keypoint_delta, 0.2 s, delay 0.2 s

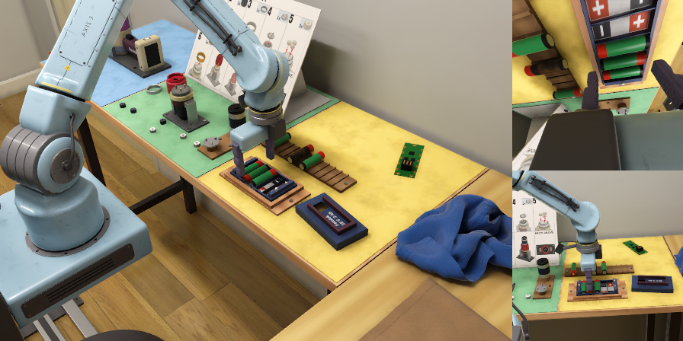R -17 657 932, 1 100 0, -76 1 -65, 69. Camera 1549, -4 60 80, 100 6 0

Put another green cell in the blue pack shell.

R525489557502501504496501498
